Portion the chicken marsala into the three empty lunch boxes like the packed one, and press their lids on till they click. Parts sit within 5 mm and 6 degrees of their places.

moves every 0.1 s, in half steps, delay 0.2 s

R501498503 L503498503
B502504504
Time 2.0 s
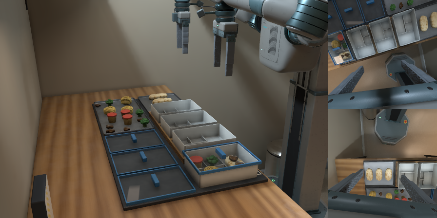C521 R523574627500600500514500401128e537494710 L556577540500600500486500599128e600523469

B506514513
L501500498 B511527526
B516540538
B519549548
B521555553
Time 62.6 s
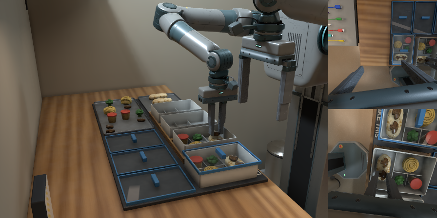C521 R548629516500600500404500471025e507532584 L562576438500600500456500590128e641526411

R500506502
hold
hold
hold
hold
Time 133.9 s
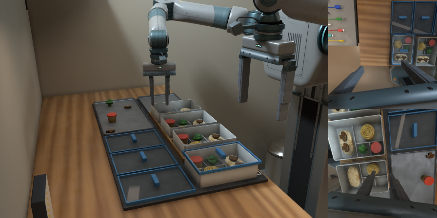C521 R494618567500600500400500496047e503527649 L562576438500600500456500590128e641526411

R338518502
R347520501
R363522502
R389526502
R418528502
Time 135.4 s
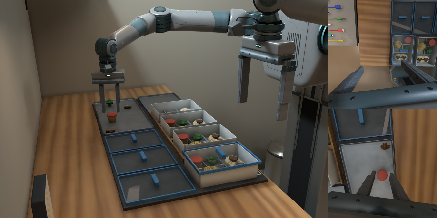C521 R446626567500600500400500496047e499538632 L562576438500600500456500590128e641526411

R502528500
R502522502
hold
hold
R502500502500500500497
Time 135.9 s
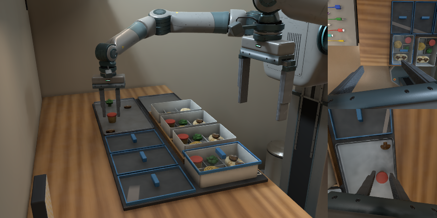C521 R446631567500600500400500496047e499541631 L562576438500600500456500590128e641526411

R502498500500500500496
R502498500
R502498500500500500497
hold
hold
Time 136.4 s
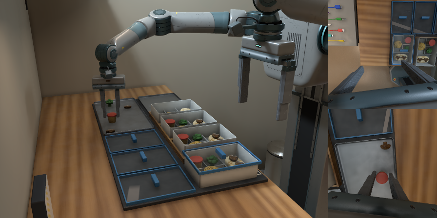C521 R446631567500600500400500496041e499541631 L562576438500600500456500590128e641526411

R502498502500500500497
hold
R502498502500500500496
R502498500500500500509
R502498500500500500509
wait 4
R502484502
R505468503
R523448507500488502500e503464517
R548438514500474502500
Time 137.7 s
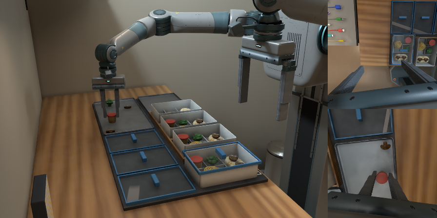C521 R446631567500600500400500496040e499541630 L562576438500600500456500590128e641526411

R581438521500454500500
R610446531500440498500
R630456535500430498500
R639464537500426498500
R643470538500426498500
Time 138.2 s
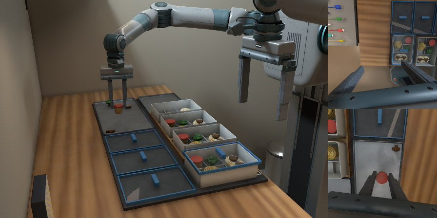C521 R456621569499600500403499476040e501533640 L562576438500600500456500590128e641526411

R643474538500424498500e522484570
R636478534500424498500e521484557
R626484532501426496500e519488549
R603496527501436496500
R580506520500448498500
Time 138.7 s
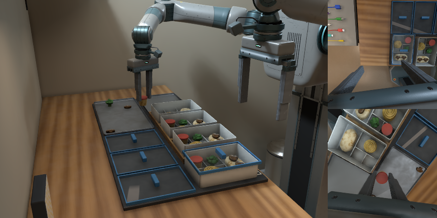C521 R483615576499600500427499432040e506528657 L562576438500600500456500590128e641526411

R550508514500466498500
hold
hold
hold
hold
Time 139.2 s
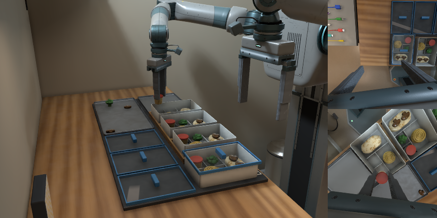C521 R498615580500600500453500412040e508528663 L562576438500600500456500590128e641526411

hold
R502522500
R504546501
R504566501
R502570500
R502558502
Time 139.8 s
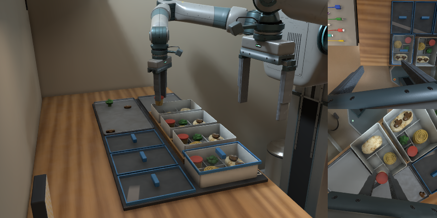C521 R498618580500600500453500411040e507530662 L562576438500600500456500590128e641526411

R500544502e494518489
R500528502
R500514502500500502510
R502506500500500500504
hold
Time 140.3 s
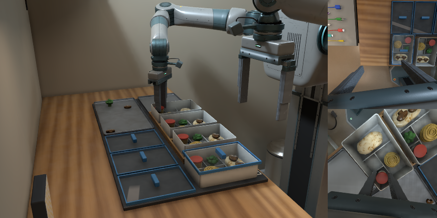C521 R498629580500600500453500411040e506535661 L562576438500600500456500590128e641526411

R502500500500500500500
hold
hold
R502498502
hold
hold
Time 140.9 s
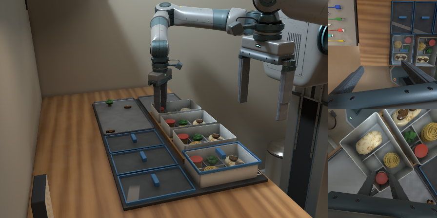C521 R498630580500600500453500411044e506535660 L562576438500600500456500590128e641526411

R502486502
R502474500
R502458500
R497448504500502500500
R476444516500510500500
R450446533500520500497
R415460554500534500500
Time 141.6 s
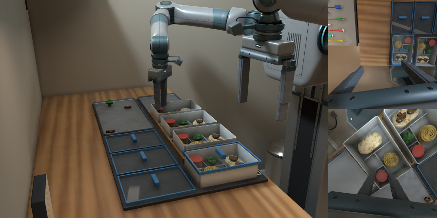C521 R498625580500600500453500412044e507533661 L562576438500600500456500590128e641526411

R391478572500546500500e516494534
R373494582500554500500
R366504585500556500500
R364510586500558502500
R363514588502558502500
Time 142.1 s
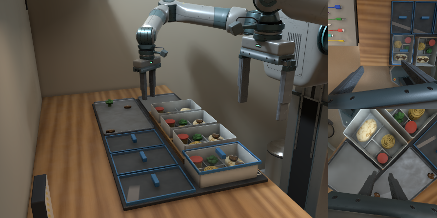C521 R482618590501600500435500424041e510531668 L562576438500600500456500590128e641526411

R363514588502558502500
R366516587502558502500
R373518582502558502500e483518466
R385520574502556502500e482516460
R406524560502550502500
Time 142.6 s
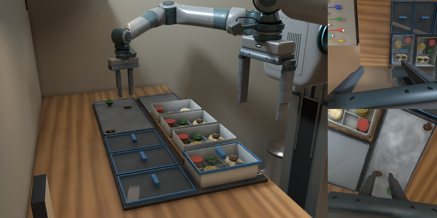C521 R455621607501600500410501456041e510535669 L562576438500600500456500590128e641526411

R430524545502540502500
R458520526
hold
R495504505
R502500502500502502500
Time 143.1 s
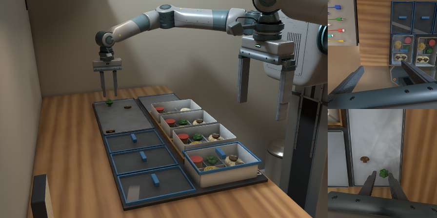C521 R436626618501600500401501486041e507538663 L562576438500600500456500590128e641526411

hold
hold
R502514500
R502530500
R502540500
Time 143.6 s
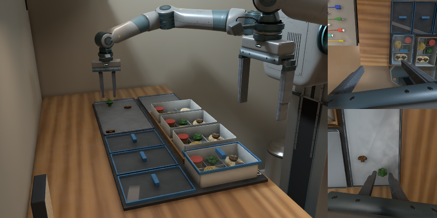C521 R436626619500600500401500488041e506539663 L562576438500600500456500590128e641526411

R502536500
R502524500
hold
hold
R502498500500500500497
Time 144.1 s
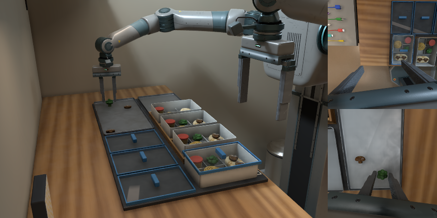C521 R436633619500600500401500488041e506542662 L562576438500600500456500590128e641526411

R502498500500500500496
hold
R502498500500500500497
hold
hold
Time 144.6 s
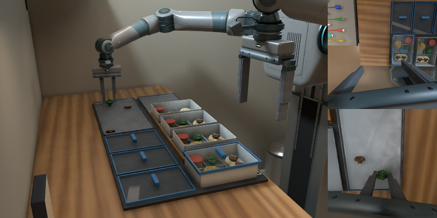C521 R435633619500600500401500488038e506542661 L562576438500600500456500590128e641526411

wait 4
R504496499
hold
hold
hold
R502484500
R506468499
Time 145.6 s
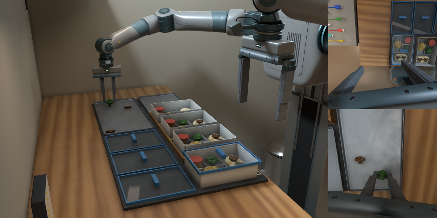C521 R436633619500600500401500488036e506542661 L562576438500600500456500590128e641526411

R524450491
R549440479
R583442464
R612450452
R630462445e524470544
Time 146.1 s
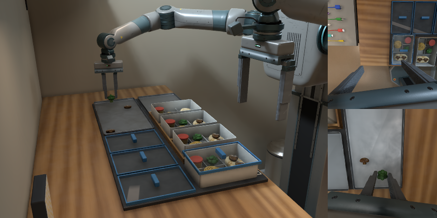C521 R440626617500600500401500488036e507539664 L562576438500600500456500590128e641526411

R639470439500500500500e520470533
R643476438
R646480436
R645482438
R645482438
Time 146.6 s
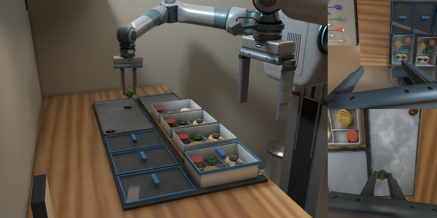C521 R464619605499600500401499488036e512532673 L562576438500600500456500590128e641526411

R643482438
R643484438e490482478
R637488440
R623492446
R603502456
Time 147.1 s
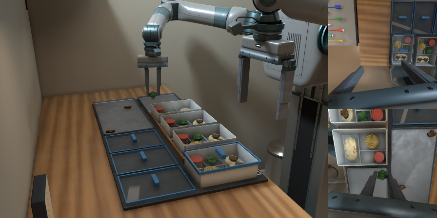C521 R492616593499600500401499488036e513530674 L562576438500600500456500590128e641526411

R578508467
R551510480
hold
hold
hold
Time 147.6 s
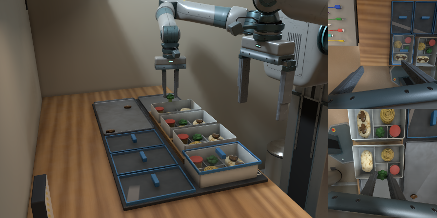C521 R509617586499600500401499488036e510528668 L562576438500600500456500590128e641526411

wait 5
R500500502
hold
hold
hold
R502522502
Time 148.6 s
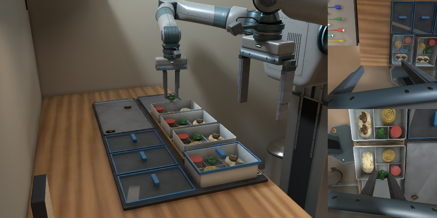C521 R509617585500600500401500488036e510528668 L562576438500600500456500590128e641526411

R504546503
R504564503e490530490
R504568503e490530488
R502558502
R500544502
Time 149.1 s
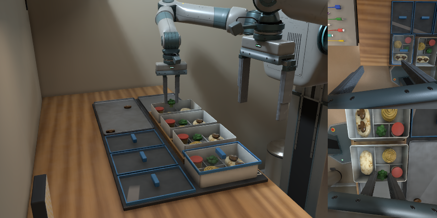C521 R509624585500600500401500488036e509531667 L562576438500600500456500590128e641526411

R500528500
R500514500500500500507
R502506500
hold
hold
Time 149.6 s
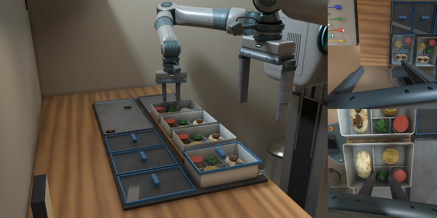C521 R509632586500600500401500488043e508535665 L562576438500600500456500590128e641526411

hold
R502484502
R502468502
R502448500
R497438504500498500500
R477436514500482500500
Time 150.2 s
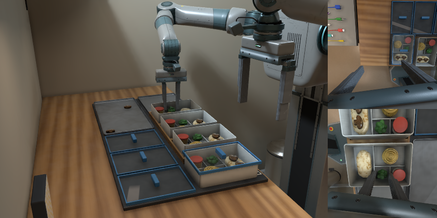C521 R509629586500600500401500488043e508535666 L562576438500600500456500590128e641526411

R450446526500464500492e516476530
R417466544500438500500e519488537
R392488558500420500500e517500534
R378506567500406500500e514512529
R371518570500402500500e510518522
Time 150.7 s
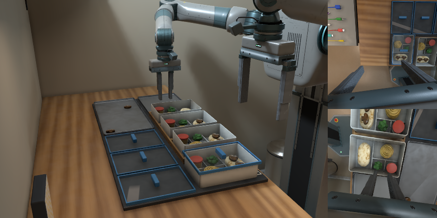C521 R501619590500600500406500467035e511530671 L562576438500600500456500590128e641526411

R371524570500398502500e507522518
R371526570500398502500e499522504
R376528566500396502500
R385530562502396502500
R404532552502406502500
